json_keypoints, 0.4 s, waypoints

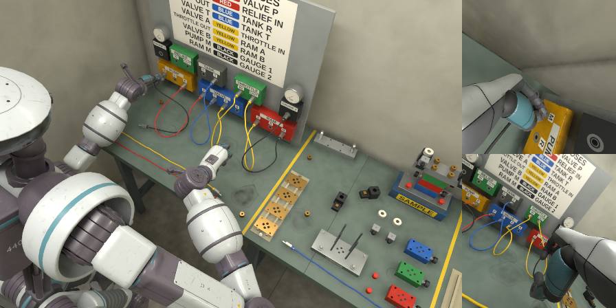R 569 -202 948, 43 1 -90, 90 -1 43, 19, tips 24 31 133, 25 86 136, 9 54 93. L 838 335 904, 97 -20 -14, 0 -58 81, 0, tips 23 -57 149, 35 -61 153, 8 -52 147. Base. Camera -68 -651 2067, 50 32 -80, 56 -83 2
{"right": {"points": [517.0, -203.0, 1056.5, 551.5, -202.2, 939.9, 586.6, -202.5, 956.9], "thumb": [23.8, 30.5, 133.4], "index": [25.4, 85.7, 135.6], "middle": [8.6, 54.1, 92.6]}, "left": {"points": [721.4, 359.4, 921.8, 837.7, 329.6, 912.6, 837.7, 341.3, 896.3], "thumb": [23.2, -56.6, 149.3], "index": [34.8, -61.4, 153.2], "middle": [7.6, -52.2, 146.5]}, "base": [0.0, 0.0, 0.000]}

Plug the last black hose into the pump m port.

{"right": {"points": [520.0, -202.2, 1055.0, 554.2, -201.5, 938.4, 589.4, -201.8, 955.2], "thumb": [23.8, 30.2, 132.9], "index": [24.9, 85.2, 135.5], "middle": [8.6, 54.2, 92.8]}, "left": {"points": [736.6, 360.7, 917.5, 852.7, 330.1, 909.0, 852.8, 341.6, 892.6], "thumb": [26.1, -79.3, 138.4], "index": [29.4, -49.0, 146.4], "middle": [7.6, -51.1, 146.5]}, "base": [0.0, 0.1, 0.000]}
